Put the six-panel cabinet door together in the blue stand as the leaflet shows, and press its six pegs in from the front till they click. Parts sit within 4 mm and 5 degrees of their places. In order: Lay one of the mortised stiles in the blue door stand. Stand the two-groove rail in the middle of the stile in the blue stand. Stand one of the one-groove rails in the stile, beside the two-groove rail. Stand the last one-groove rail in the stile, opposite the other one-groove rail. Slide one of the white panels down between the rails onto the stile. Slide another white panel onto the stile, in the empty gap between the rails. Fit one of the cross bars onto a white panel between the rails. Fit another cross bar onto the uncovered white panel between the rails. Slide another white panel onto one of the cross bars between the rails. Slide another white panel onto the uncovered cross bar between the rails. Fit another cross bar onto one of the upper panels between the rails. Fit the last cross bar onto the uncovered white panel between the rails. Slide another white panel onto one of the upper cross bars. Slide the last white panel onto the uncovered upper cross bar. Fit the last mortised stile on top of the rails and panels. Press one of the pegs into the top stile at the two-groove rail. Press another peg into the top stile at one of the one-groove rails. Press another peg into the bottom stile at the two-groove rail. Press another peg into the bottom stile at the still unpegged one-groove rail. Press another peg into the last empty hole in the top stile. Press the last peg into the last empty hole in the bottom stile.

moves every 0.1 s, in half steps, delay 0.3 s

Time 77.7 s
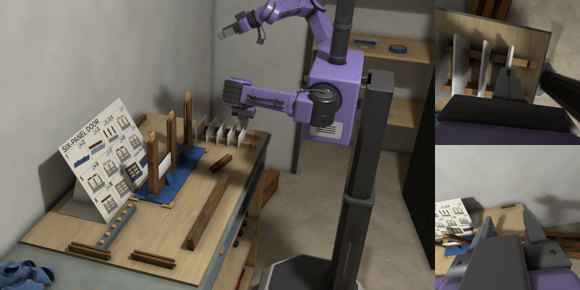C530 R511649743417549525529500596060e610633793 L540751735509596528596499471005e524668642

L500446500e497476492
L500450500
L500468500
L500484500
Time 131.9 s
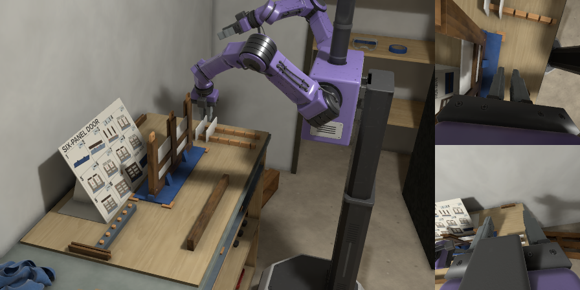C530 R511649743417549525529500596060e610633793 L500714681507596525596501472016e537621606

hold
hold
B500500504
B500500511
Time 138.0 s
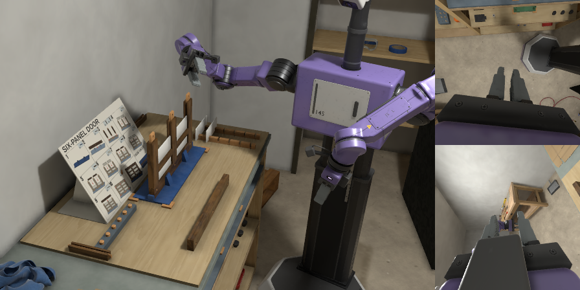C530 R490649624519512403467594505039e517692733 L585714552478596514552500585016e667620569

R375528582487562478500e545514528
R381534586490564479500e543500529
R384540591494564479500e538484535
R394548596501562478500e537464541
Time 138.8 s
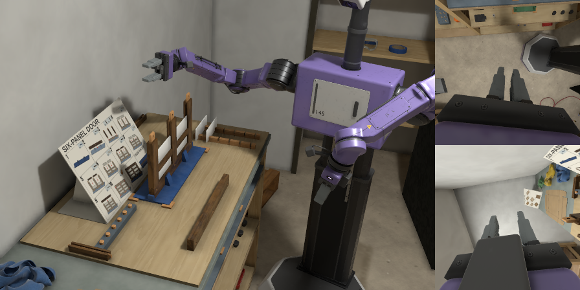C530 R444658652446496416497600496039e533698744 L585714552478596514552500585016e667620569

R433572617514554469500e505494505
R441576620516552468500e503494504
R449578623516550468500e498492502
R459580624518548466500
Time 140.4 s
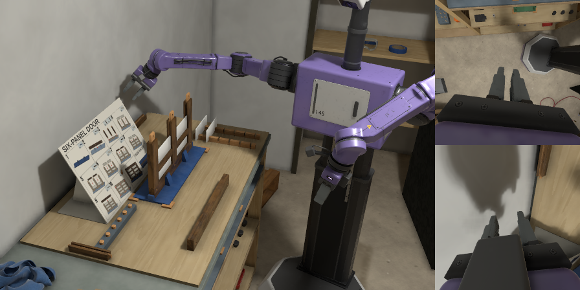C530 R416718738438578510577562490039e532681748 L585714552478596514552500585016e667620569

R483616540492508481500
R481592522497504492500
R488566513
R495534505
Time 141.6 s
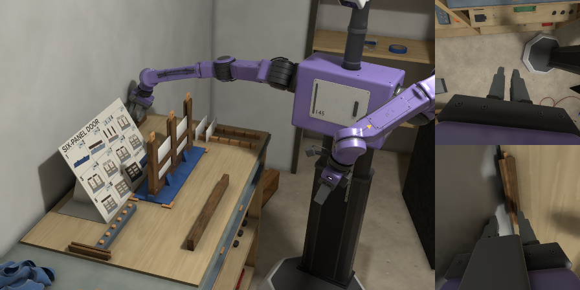C530 R417752756465593510590536474039e517683736 L585714552478596514552500585016e667620569

R498536496
R500522500
R502508500500500500461
R502500500
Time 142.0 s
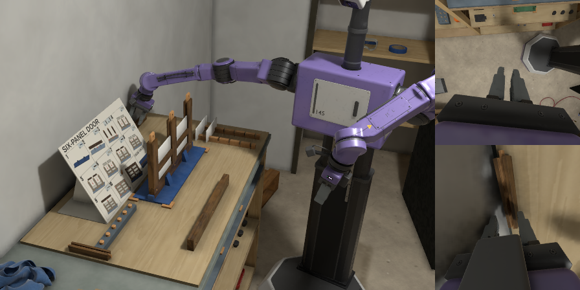C530 R417758755465593510590536474039e515685734 L585714552478596514552500585016e667620569

hold
hold
hold
hold
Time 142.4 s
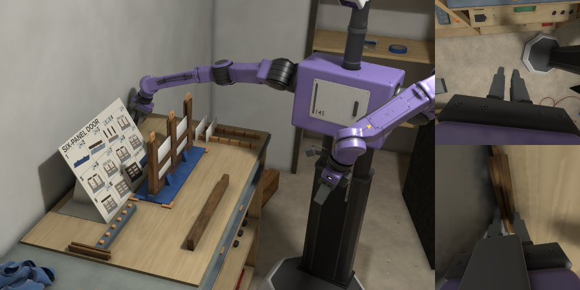C530 R417760755465593510590536474023e515686733 L585714552478596514552500585016e667620569

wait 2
R500498500
R500474500
R502446498
R513416492500496498500
R528398481502488498500e548482550
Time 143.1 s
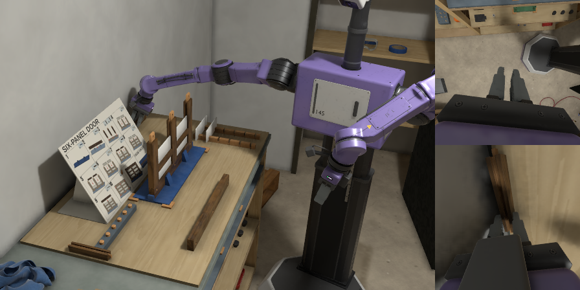C530 R417760755465593510590536474022e515686733 L585714552478596514552500585016e667620569

R543388463504466497500e562492554
R549386446508444497500
R548394423511424495500
R544404407513412495500
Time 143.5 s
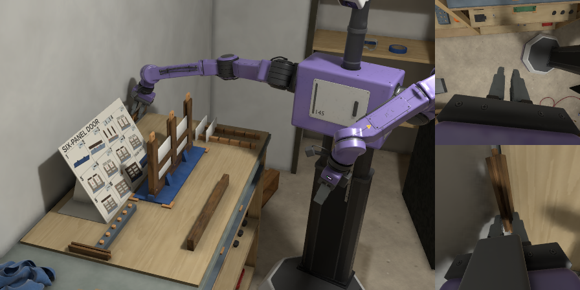C530 R420745753466593509591536478022e520682740 L585714552478597514552500585016e667620569

R543414394515402496500
R545420393514398498500e519500510
R549426393514396502500e511508505
R553430396514394504500e508508503
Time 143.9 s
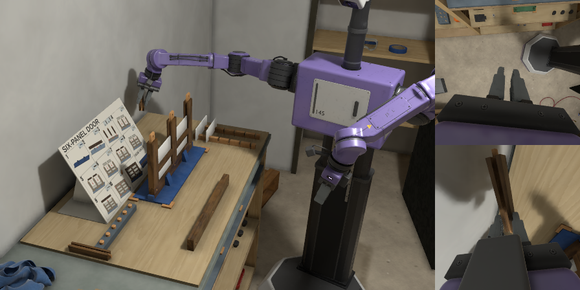C530 R428726739465594499591534525022e530681747 L585714552478596514552500585016e667620569

R555436398515392506500e502506500
R558440400517392506500e500500500
R558444400517394508500e496502498
R560446403517394510500e491500495
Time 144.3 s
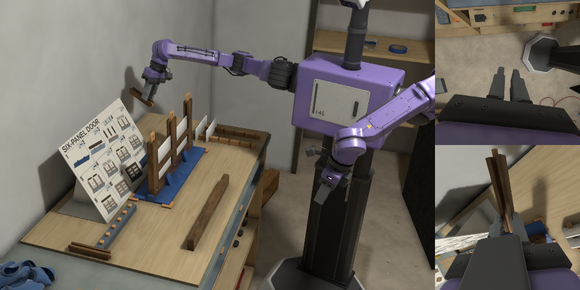C530 R437713720468594487556530577022e533681749 L585714552478596514552500585016e667620569

R562448405515392512500e487502492
R564452407514392514500e483502490
R565454409514392514500e479502487
R567456409514394516500
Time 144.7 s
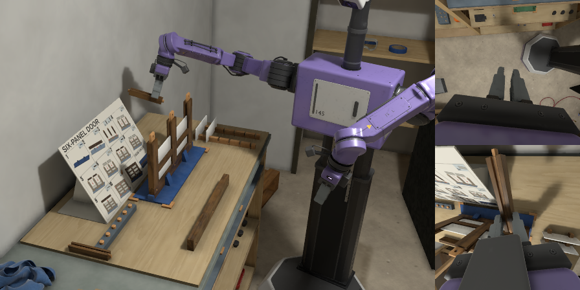C530 R448702703474594478494521598022e533681749 L585714552478596514552500585016e667620569

R571458414514392518500
R573462416514392518500
R574466418514392518500
R574468420512392520500
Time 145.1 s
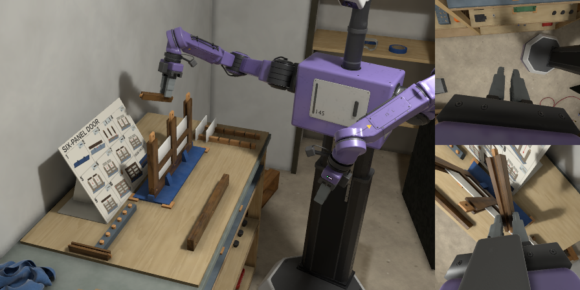C530 R460694687482594472433509574022e530682747 L585714552478596514552500585016e667620569

R574470422510392519500
R575472427510394519500e461496469
R577474429512394520500
R577476431510394519500
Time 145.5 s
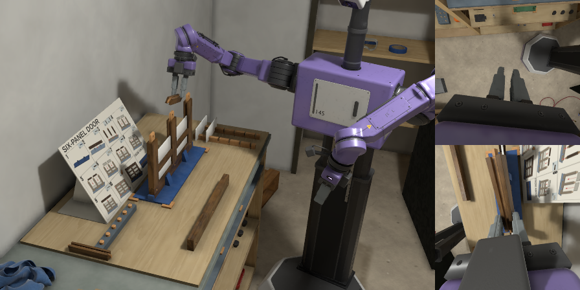C530 R473688673489595471401494515022e525680744 L585714552478596514552500585016e667620569

R577482431510392519500
R575484433510394519500
R576488435510394519500
R574490436510394519500
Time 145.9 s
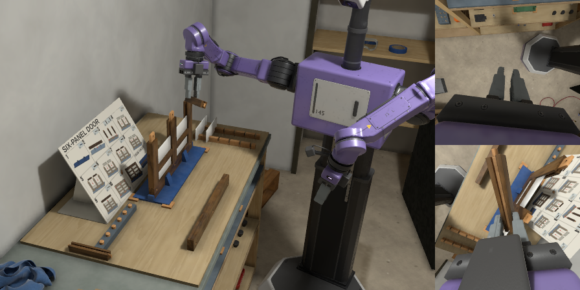C530 R487683660497596473415483451022e518678739 L585714552478596514552500585016e667620569

R574496436508396517500
R572500436508396515500
R570506436508396515500
R567510434510396515500
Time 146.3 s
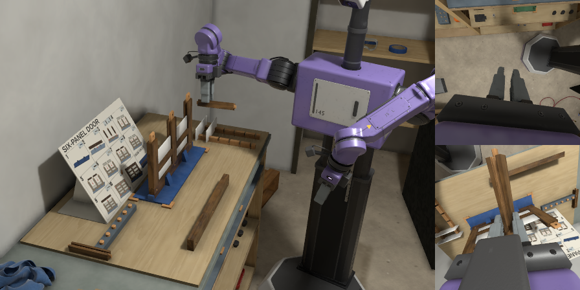C530 R501681648501598479467480408022e511674731 L585714552478597514552500585016e667620569

R561518431510396513500
R555528430511396511500
R539546430511396511500
R520562432511398509500e477482423
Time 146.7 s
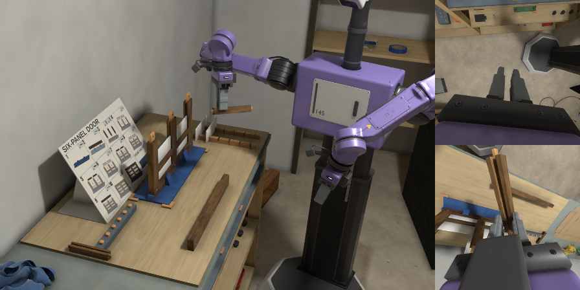C530 R514683637503599487533487407022e503666720 L585714552478597514552500585016e667620569

R487580440509410507500
R460586451507428505500
R445576469504454502500
R447556486502476502500
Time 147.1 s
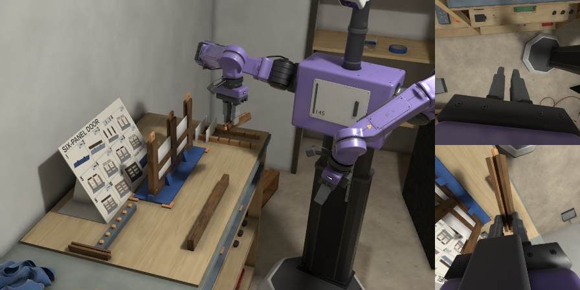C530 R520691624502600497584497446022e498658706 L585714552478596514552500585016e667620569

R466532496500492502500
hold
R496502500
hold
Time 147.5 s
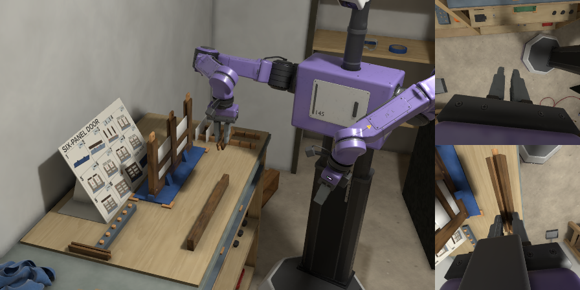C530 R512704619501600500596499472022e497661700 L585714552478596514552500585016e667620569

R498500500500500500500
hold
hold
B500500501
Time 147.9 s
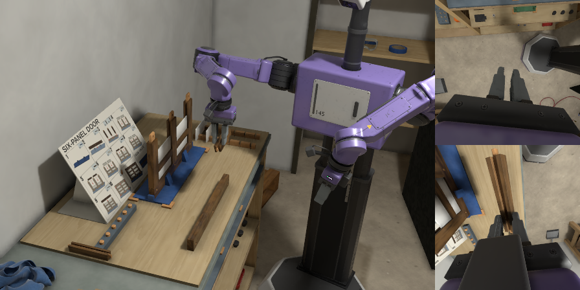C530 R511705618500600500596500472022e497661700 L585714552478596514552500585016e667620569

B500500511
B500500528
R502500498 L502500498 B500500547
R505498495 B500500559
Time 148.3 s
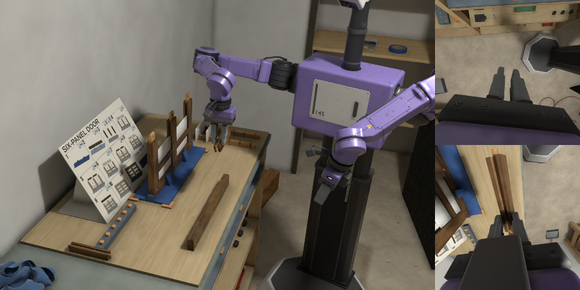C530 R510705618500600500596500472022e497662700 L585714552478596514552500586016e667620569

R507498495 L506500497 B500500563
B500500557
B500500544
B500500525
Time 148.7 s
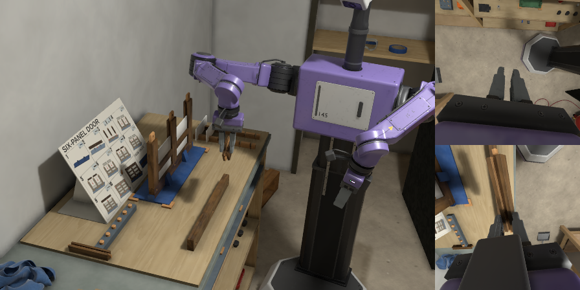C530 R518705603500600500599500485022e494661685 L602714547476597511540500592016e678620574

R495500505 B503500508
L494500501 B511500499
B523500498
R497502494 B535500500
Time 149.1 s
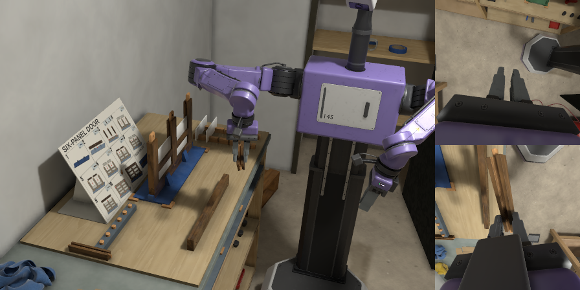C530 R527705591500600500600500496022e493661667 L616714545475596508530500596016e691620581

B546500501
B555500501
B562500501
B566500501
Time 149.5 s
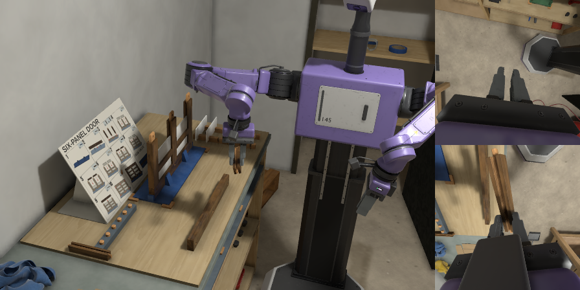C530 R523705582500600499600500496022e491661660 L612713536475596507530500595016e688620573

B569500501
L500500500 B570500500
B569500501
B565500501
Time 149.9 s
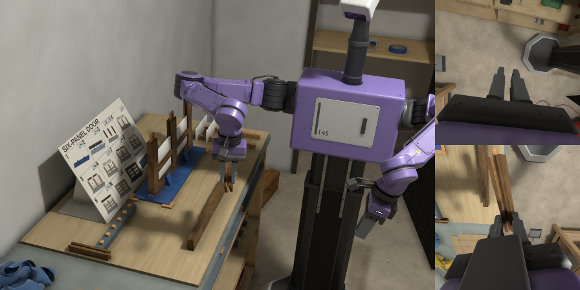C530 R516705557500600500600500496022e483661636 L604714511475596508530500596016e681620550

B559500501
B552500500
B542500500
B531500500
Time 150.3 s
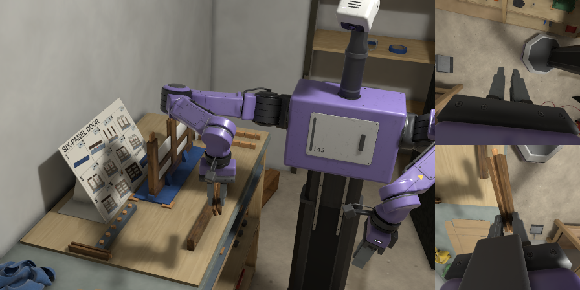C530 R507705530500600500600500496022e475661609 L596714483475596508529500596016e672620523

B519500500
B509500500
B502500496
B499500490
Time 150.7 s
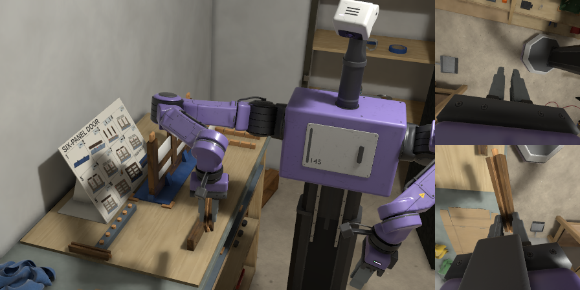C530 R503705514500600500600500496022e470661592 L592714468475596508529499596016e667620506

B499500482
B500500474
R496502500 B501500467
L496500500 B501500460
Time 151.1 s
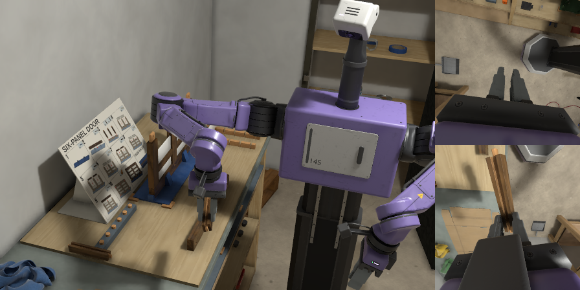C530 R502705516500600500600500495022e469661591 L590714468475596508531500595016e666620503

B501500455
B501500448
B501500443
R500500502 B502500437
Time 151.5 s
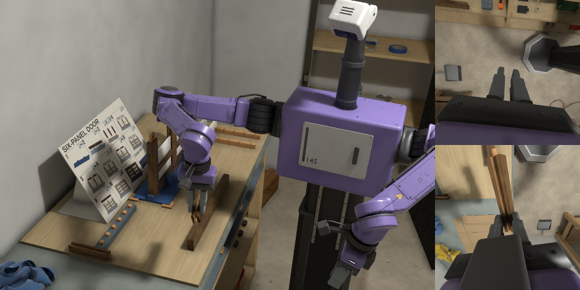C530 R494705526500600500599500485022e469662603 L577714470476596511540500592016e658620498

B502500432
L498500500 B502500427
B501500423
B502500420
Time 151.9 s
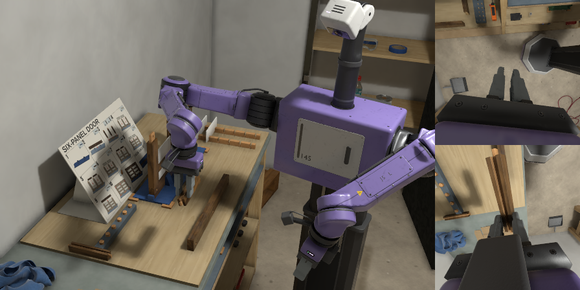C530 R484705545500600500595500469022e473662624 L557714476478596514555500584016e642620491

R502498502 B502500417
B502500414
B502500412
B502500411
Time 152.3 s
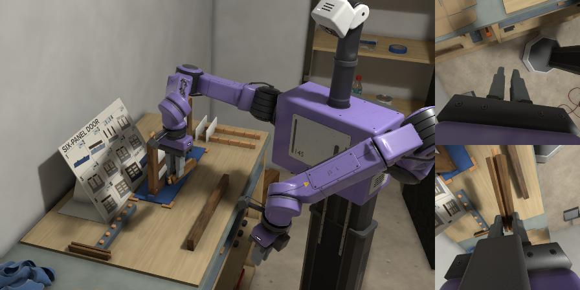C530 R477705572500600500586500449022e482662651 L532714489482596519572500570016e618620485

B502500410
L502500502 B502500409
B502500410
B502500411
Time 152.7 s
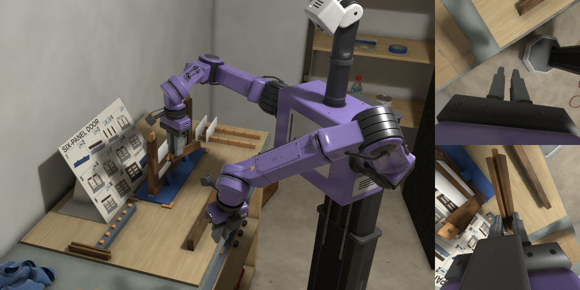C530 R475705604500600500570500429022e500662679 L508714509487596523587500550016e591620484

B502500413
B502500415
B502500419
B502500422
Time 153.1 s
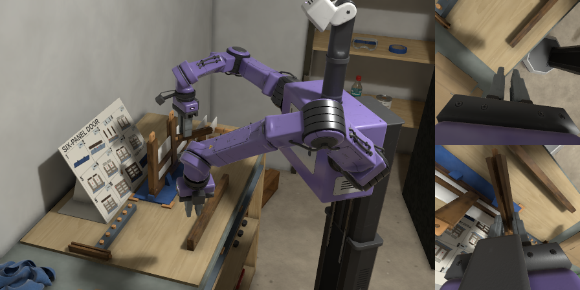C530 R482705636500600500550500413022e526662702 L490714536493597525597500526016e564620490

B501500426
B501500430
B502500435
L500498498 B502500441
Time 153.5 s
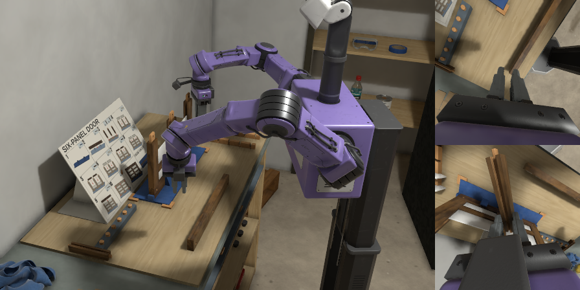C530 R495705662500600500529500404022e553662717 L480714563499597526600500503016e541620502

L498500498 B501500446
R498500498 B501500453
B501500459
B501500466
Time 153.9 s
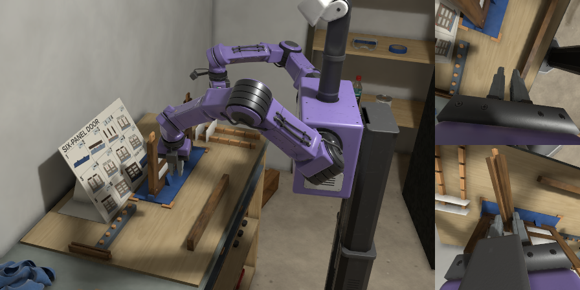C530 R510705680500600500511500401022e577662724 L477714586504597526599500485016e525620515

L500500498 B501500472
B501500480
R498500498 L500500496 B500500487
hold
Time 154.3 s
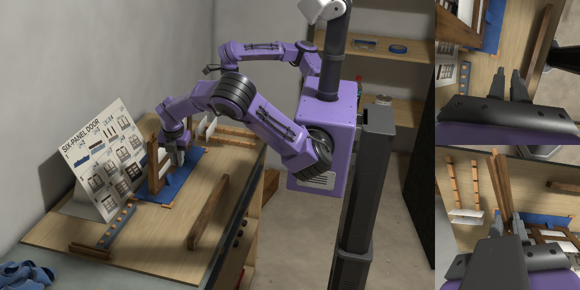C530 R520705690500600500500500400022e593662726 L477714600507597525597500474016e516620525

hold
R500498498
hold
L498500500
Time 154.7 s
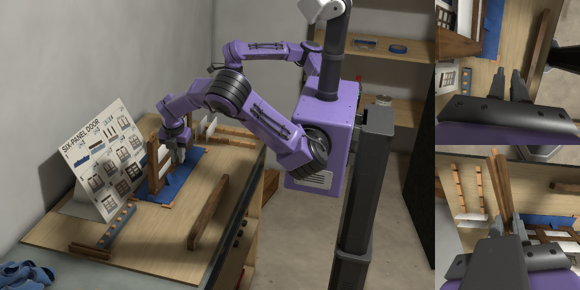C530 R523705693500600500497500400022e599662726 L477714604508597525596500471016e513620529

hold
hold
hold
R480488500500510500500 L480508481500504502500
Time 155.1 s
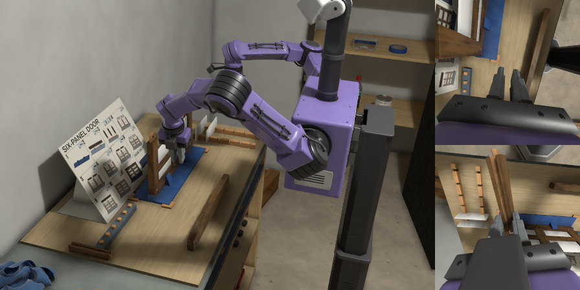C530 R523705693500600500497500400022e599661726 L477714604508596525596500471016e513620529

R458474501500524500500 L456516462499510506500
R431462504500550498500 L427528437498526514500
R415456506502572498500 L407534420499542522484e476542453
R413456506504590498500 L396540411497556528500e474552447
R417456504504594498500 L394540407494564534500e476554449
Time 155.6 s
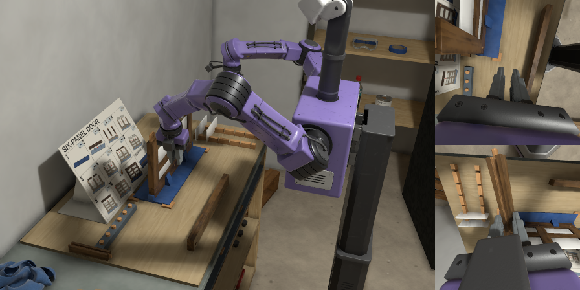C530 R520703693500600500491500400022e595660726 L474715601507597525595501469016e513621527

R425458503506596501500 L396540409491570537500e479554455
R429460503506596501500 L396538411487576539500e481554457
R431462502506596503500 L394538411483578538500e480558463
R428462497506596503500 L394540409481578538500
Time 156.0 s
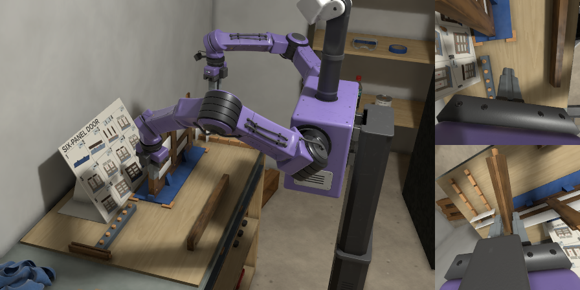C530 R505696694502600501444502417022e582652722 L456722586499597522579514441000e508630519

R422464495507596505500 L394544409480578536500
R420468492507594505500e433464439 L394544411478576536500
R426496493507588507500e440482448 L396548413476570531500
R438524493505576507500e450500460 L399554415476564529500
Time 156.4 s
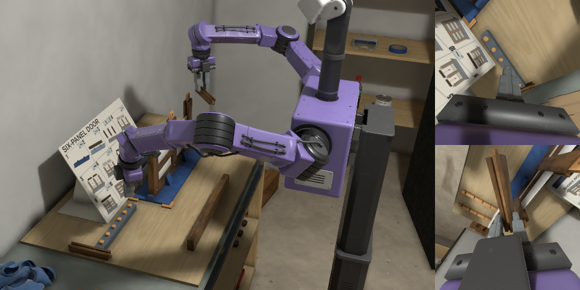C530 R492688694503600502407504464022e570643714 L437729569486598517538521410000e505640511

R460546497503550504500 L414568429479554524500
R482548500502524504500 L432578443481542520500
R498534502 L458576467488526513500
R502516500 L480562485
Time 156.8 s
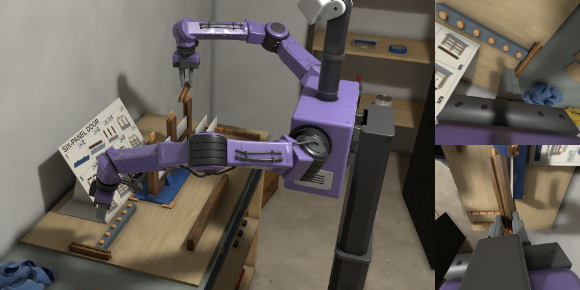C530 R478686692502600505402501519022e559639704 L419738552474596513491511401000e501652509

L494536499500504504500
L500516504
L500502504500500502500
L502500502
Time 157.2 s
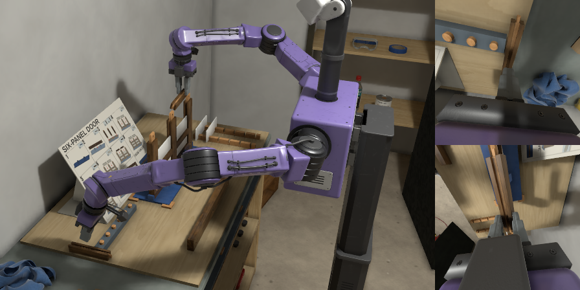C530 R476693692501600506405499530022e558641704 L409751544469594510471501404000e498664512

hold
hold
L500500500
hold
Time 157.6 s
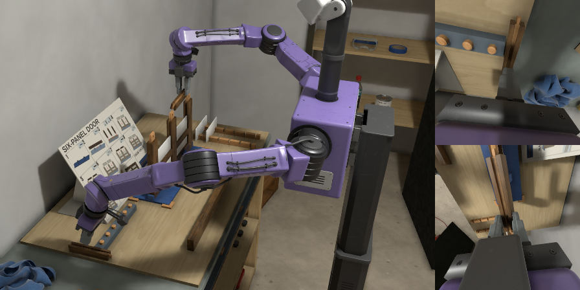C530 R476693692501600506404499530022e558641704 L409753545468594510471500404000e498665513

R500498502496500498500
R500498504488498497500
R498506504482498498500
R498520502482498502500
R500530500486500502500
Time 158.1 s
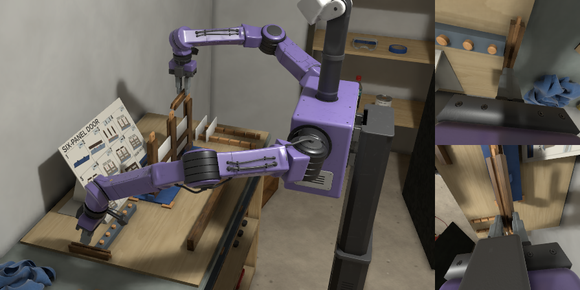C530 R476693692502600505404501530022e558641704 L409754545468594510471500404000e498664513

R500532498487500505500
R500528498492500503500
R500524498
R502518500498500500500
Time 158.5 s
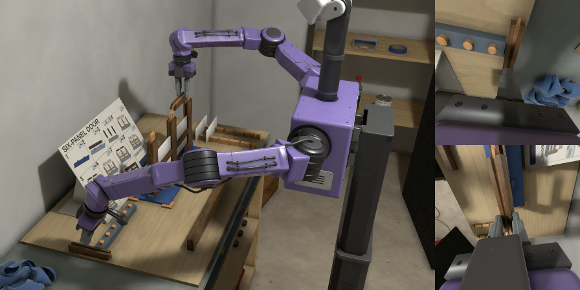C530 R475697693502600494404503528022e558644705 L409754545468594510471500404000e498665513

R502512504
R501508506500500500500
R502512504502500500500
R502524500506500499500
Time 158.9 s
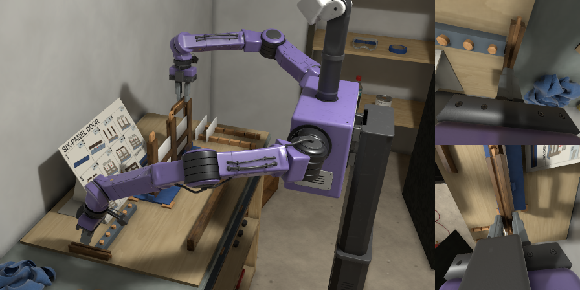C530 R476701693501600491404503528022e558646707 L409754545468594510471500404000e498665513

R500542498513500495500
R498560498513500495500e486520496
R498572500e488530503
R500574502502500498500
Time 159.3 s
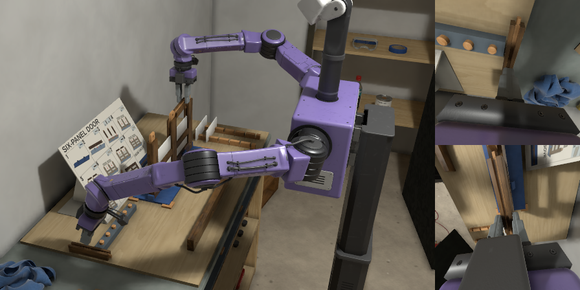C530 R476703693501600493404503528022e558646707 L410753545468594510471500404000e498664513

R502558502
R502536500
hold
hold
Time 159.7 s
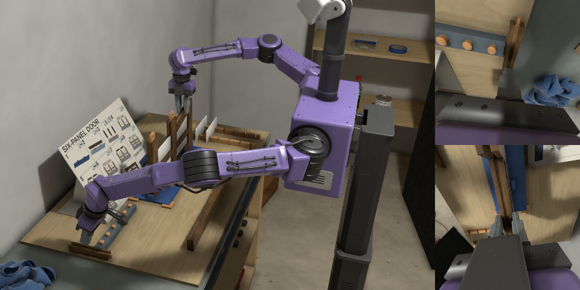C530 R475715693503600498404503529021e556651707 L409754545468594510471500404000e498664513

hold
hold
hold
R500502500502500500513
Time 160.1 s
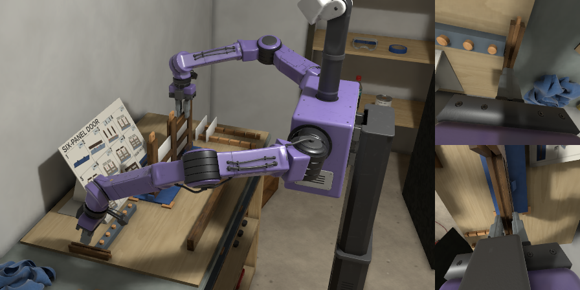C530 R476718693503600498404503529021e556652707 L410753545468594510471500404000e498664513

hold
hold
hold
hold
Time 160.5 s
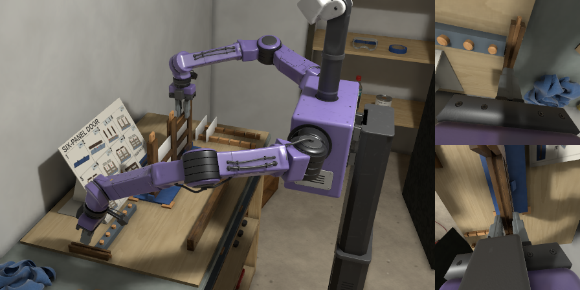C530 R476718693503600498404503529034e556652707 L409753545468594510471500404000e498664513

hold
R500484500
R500460500
R502426502
R504400502
